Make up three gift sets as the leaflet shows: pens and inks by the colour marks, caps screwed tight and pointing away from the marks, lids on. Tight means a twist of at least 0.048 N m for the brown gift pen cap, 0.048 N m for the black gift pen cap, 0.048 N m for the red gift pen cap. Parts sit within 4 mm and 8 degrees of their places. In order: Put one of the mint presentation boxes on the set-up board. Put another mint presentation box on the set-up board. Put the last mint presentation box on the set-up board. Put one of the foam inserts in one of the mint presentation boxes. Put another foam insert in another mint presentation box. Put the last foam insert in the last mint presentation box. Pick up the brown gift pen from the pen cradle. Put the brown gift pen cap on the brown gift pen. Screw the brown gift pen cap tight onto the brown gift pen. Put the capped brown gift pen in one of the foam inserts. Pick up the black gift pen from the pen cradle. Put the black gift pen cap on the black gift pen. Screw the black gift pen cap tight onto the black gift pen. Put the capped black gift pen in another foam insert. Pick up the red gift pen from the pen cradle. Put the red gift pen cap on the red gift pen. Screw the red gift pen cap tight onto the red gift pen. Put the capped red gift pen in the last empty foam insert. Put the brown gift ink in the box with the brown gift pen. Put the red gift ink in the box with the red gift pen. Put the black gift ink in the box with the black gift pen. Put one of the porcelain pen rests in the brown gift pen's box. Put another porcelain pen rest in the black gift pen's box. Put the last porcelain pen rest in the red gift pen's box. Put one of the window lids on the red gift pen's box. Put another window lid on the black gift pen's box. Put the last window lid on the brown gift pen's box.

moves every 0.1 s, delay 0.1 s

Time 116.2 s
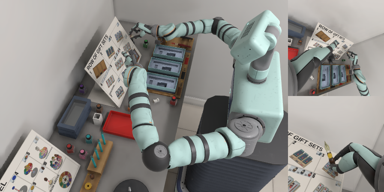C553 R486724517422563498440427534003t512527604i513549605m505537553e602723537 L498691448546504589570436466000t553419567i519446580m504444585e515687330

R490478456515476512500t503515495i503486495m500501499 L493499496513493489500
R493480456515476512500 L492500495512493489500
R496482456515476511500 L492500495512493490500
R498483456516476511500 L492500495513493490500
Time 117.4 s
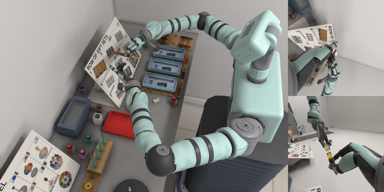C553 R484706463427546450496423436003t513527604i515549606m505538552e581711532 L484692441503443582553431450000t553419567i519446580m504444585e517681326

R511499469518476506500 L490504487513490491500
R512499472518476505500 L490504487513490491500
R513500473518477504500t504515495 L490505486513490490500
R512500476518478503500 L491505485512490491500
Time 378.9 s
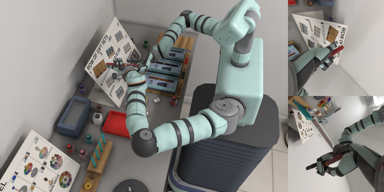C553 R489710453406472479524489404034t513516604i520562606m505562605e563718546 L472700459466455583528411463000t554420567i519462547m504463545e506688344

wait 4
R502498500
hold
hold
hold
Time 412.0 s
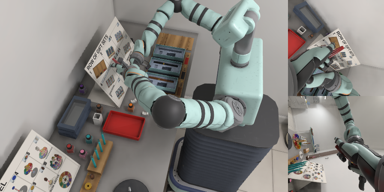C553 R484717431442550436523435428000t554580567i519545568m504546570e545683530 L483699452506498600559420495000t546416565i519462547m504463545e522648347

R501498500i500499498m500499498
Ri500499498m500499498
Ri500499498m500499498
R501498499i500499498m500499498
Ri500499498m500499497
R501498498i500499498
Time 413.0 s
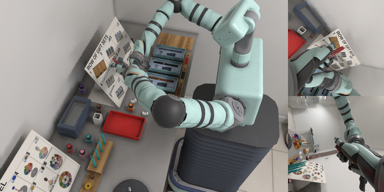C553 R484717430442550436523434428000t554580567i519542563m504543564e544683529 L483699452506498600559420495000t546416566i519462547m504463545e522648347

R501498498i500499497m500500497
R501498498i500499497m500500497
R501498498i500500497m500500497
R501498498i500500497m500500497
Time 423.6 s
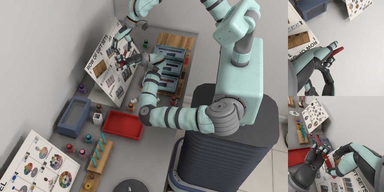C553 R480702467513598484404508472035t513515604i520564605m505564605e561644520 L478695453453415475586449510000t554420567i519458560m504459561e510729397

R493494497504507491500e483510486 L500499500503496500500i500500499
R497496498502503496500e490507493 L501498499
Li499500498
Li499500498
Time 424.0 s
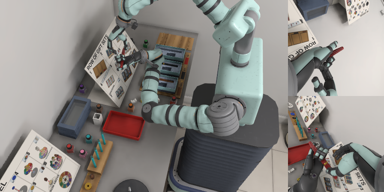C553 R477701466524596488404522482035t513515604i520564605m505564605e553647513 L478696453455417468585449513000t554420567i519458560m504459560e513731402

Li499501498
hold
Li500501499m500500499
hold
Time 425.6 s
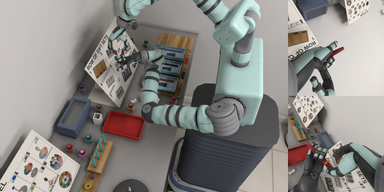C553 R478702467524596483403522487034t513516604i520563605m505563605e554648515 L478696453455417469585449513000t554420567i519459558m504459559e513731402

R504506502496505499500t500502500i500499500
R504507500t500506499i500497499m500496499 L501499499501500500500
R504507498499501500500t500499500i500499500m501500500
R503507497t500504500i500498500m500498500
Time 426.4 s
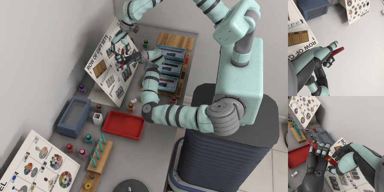C553 R480707467524594477403522490026t513521604i520560606m505559605e554650519 L478696453455417468585449512000t554420567i519459558m504459559e513731402

Rt500501500i500497500m500498500
Rt500502501i500495500m500496501
hold
Ri500494500m500495500
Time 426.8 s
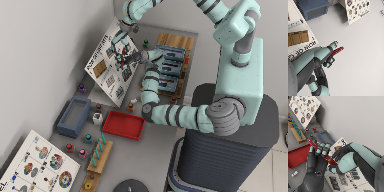C553 R480707467524594477403522490019t513523604i520556605m505555605e554650519 L478696453455417468585449512000t554420567i520459558m504459559e513731402

Rt500505500i500495500m500494500
Rt500505500i500495500m500494500 Li499500500
Rt500502500m500497500
Rt500506498i500497499m500498498
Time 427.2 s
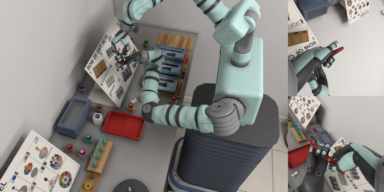C553 R480707467524594477403522490012t513526605i520551606m506550606e554650519 L478696453455417468585449512000t554420567i519459558m504459559e513731402

Rt501512496i499495498m500496497
Rt501516494i499493497m499494497
Rm499494497 L501498499
Rt501515495i498491497m499493497
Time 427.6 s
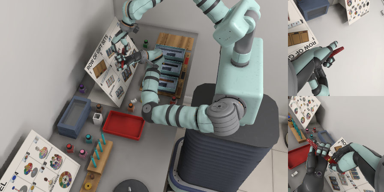C553 R480707467524594477403522490009t513528604i520551605m505550605e554650519 L478696453455417468585449512000t554420567i519459558m504459559e513731402

Ri498491497m500492497
hold
hold
R501499500 L501498497
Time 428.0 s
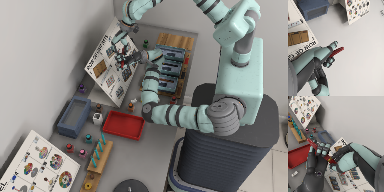C553 R480707467524594477403522490009t513528604i520550605m506550605e554650519 L478696453455417468585449512000t554420567i519459558m504459559e513731402

L501498495
R501499504 L501498493i500499499
R501500508 L502497490
R501500512 L502496485
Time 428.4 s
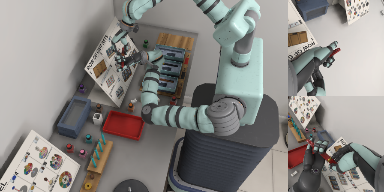C553 R480708469524594477403522491009t513528604i520550605m506550605e555650520 L478695450455417468585449512000t554420567i519459558m504459559e512732399

R501500513 L502496482
R501500511 L502497485e498506488
R501500507 L501497489i500501501e500506492
R501499503 L501498493
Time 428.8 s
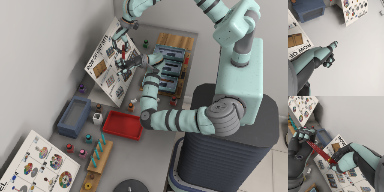C553 R480708474524594477403522490009t513528604i520550605m506550605e556652523 L478694444454417468585449512000t554420567i519459557m504459559e511734394

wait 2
R501499499
R501499500
R500498503 L501499497
R501499508 L502499494
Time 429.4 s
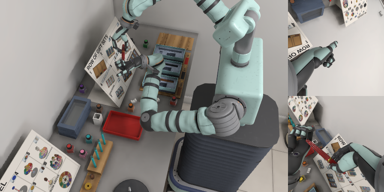C553 R479708474524594477403522490009t513528604i520550605m506550605e556652523 L478694444455417468585449512000t554420567i519459558m504459559e512734394

R505503516501497500500 L503499491
R510509524501493500500e508509518 L503499489
R519518531501488501500e511514526 L503500491
R526525535501483501500e516520533 L503500493
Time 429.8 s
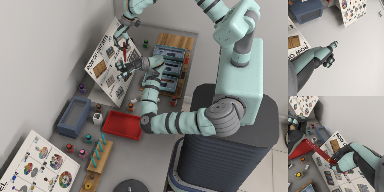C553 R482712483525595480404522483009t513528604i520550605m506550605e560655532 L479695440455417468585449512000t554420567i519459558m504459559e511736390

R530528537502481500500
R531530538502481500500
R531531537502481500500
R531531536502481500500
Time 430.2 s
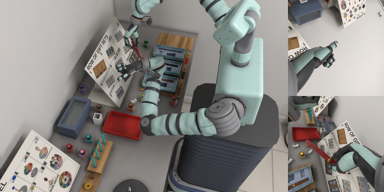C553 R495725500528596490412521458009t513528604i520550605m506550605e570666546 L479695439455417468585449512000t554420567i519459558m504459559e511736389

R531531536501481500500
R532530536501481501500e522520518
R532530536502481501500e521515514
R531530536502480501500
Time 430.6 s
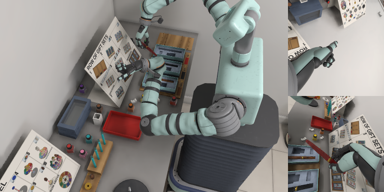C553 R507738515528596499425521437009t513528604i520550605m506550605e579673553 L479695439455417468585449512000t554420567i519459558m504459559e511736389

R531530536501481501500
R531530536501481501500
R531530536502481501500
R531530536502481501500
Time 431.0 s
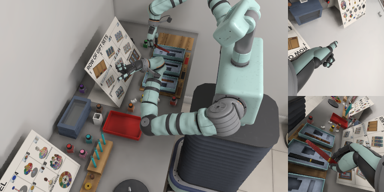C553 R523754534524597509449520417009t513528604i520550605m506550605e590681559 L479695439455417468585449512000t554420567i519459558m504459559e511736389

R530529534501482501500
R528526531501483501500
R521519523501487501500
R513511515501492501500
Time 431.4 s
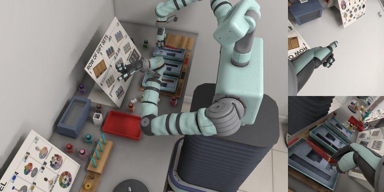C553 R534766548519597515470521407009t513528604i520550605m506550605e595685561 L479695439455417468585449512000t554420567i519459558m504459559e511736389

R507504507501496500500
hold
hold
R500498498500500500500
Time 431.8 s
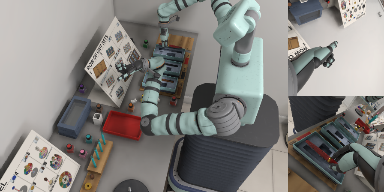C553 R537769552517597517477521405009t513528604i520550605m506550605e596687561 L479695439455417468585449512000t554420567i519459558m504459559e511736389

hold
R501499499
R501499499500500501500
R501499499501500502500
R502499499501500504500
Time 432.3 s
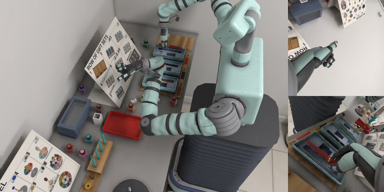C553 R537769552517597517477521405009t513528604i520550605m506550605e596687561 L479695439455417468585449512000t554420567i519459558m504459559e511736389

R502499500501500505500
R502501500501501505500
R502503499501501504500e502499500
R501506499
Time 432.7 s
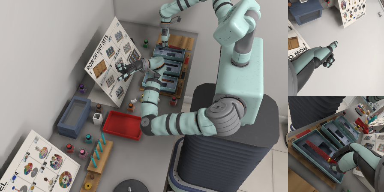C553 R538771552510598519474521406009t513528604i520550605m506550605e599686561 L479695439455417468585449512000t554420567i519459558m504459559e511736389

R501509499500500501500
R501509499
R501507499
R500504498
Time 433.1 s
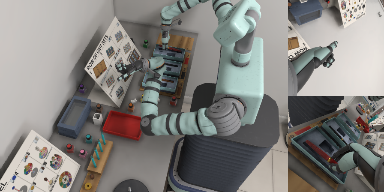C553 R538774552509598519474520406009t513528604i520550605m506550605e598687562 L479695439455417468585449512000t554420567i519459558m504459559e511736389

R500501498t500511496i499494498m499494497 L501498498
R501499499t500504499i500498499m500498499
Rt500499500i500501500m500501500
Rt500499500i500502500m500502500
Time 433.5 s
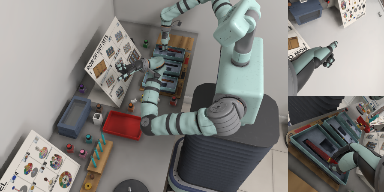C553 R538776552508598519474520406010t513527604i520550605m505550605e597688562 L479695439455417468585449512000t554420567i519459558m504459559e511736389

Rt500499500i500502500m500502500
Rt500498500i500502500m500502500
Rt500497500i500503500m500503500
Rm500503500
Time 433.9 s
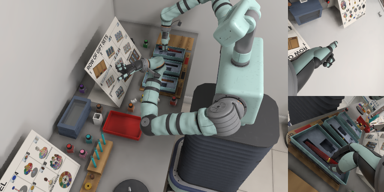C553 R538776552508598519474520406015t513525605i520553605m505553605e598688562 L479695439455417468585449512000t554420567i519459558m504459559e511736389

hold
hold
hold
hold
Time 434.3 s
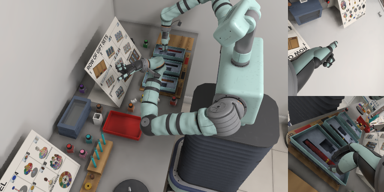C553 R538776552508598519474520406019t513523605i520555605m505555605e598688562 L479695439455417468585449512000t554420567i519459558m504459559e511736389

R501497499
R501493499
R501486499
R500479498
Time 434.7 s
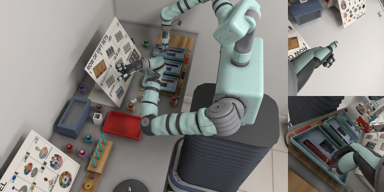C553 R538774553508598519474520406019t513523605i520555605m505555605e598688562 L479695439455417468585449512000t554420567i519459558m504459559e511736389

R500470498
R501462499
R501459499
R501462499
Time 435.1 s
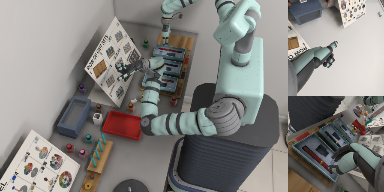C553 R538759552508598519474520406019t513523605i520555605m505555605e604682561 L479695439455417468585449512000t554420567i519459558m504459559e511736389

R501471498
R501481499
R500490499
R500496499
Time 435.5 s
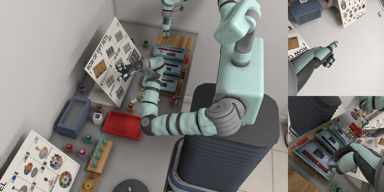C553 R538750552508598519474520406019t513523605i520555605m505555605e606679560 L479695439455417468585449512000t554420567i519459558m504459559e511736389

hold
hold
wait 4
R500498498
hold
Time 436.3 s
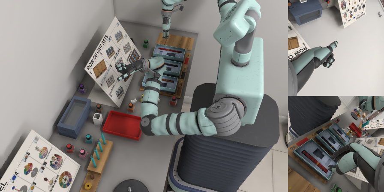C553 R538750552509598519474520406019t513523605i520555605m505555605e606679561 L479695439455417468585449512000t554420567i519459558m504459559e511736389

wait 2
Lt502502502i500502503
Lt509518512i499503520m500500501
Lt505545528i498490539m500502502
Lt481568535i496463543m501503502
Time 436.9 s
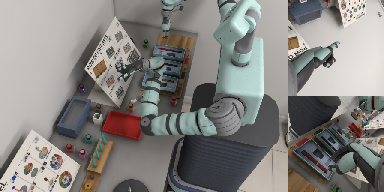C553 R537750552508598519474520406019t513523605i520555605m505555605e606679561 L479695439455417468585449512000t560428574i518464570m504460560e511736389

Lt452574525i496448525m501503502
Lt457552512i496460506m501502501
Lt471529499
Lt489512497
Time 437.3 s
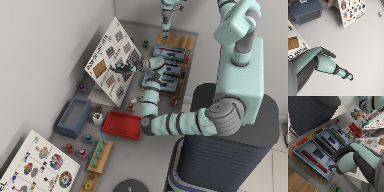C553 R537750552508598519474520406019t513523605i520555605m505555605e606679561 L479695439455417468585449512056t519506605i513413604m505463562e511736389

Lt493505498
Li500499500 B498500500
Lt498501500 B488500500
B474500500
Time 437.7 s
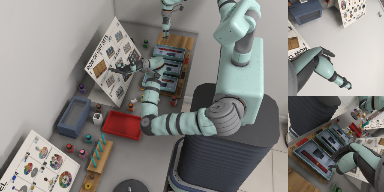C553 R538750552509598519474520406019t513523605i520555605m505555605e606679560 L479695439455417468585449512061t513510603i513411604m505463562e512736389

L507496497500500501500 B464500501
B464499501
R504497498 B474499500
hold
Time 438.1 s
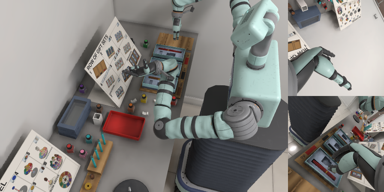C553 R554749548508598519474520406019t513523605i520555605m505555605e620679557 L496694434456416468586450512061t513511603i513411604m505463562e525736385

hold
hold
hold
hold
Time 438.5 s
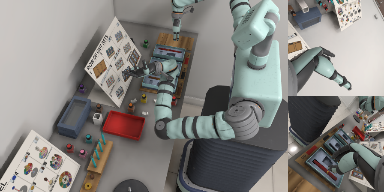C553 R551751548509598518475520405019t513523605i520555605m505555605e621680556 L493696435454417468585449513061t513511603i513411604m505463562e527736384

hold
hold
hold
hold
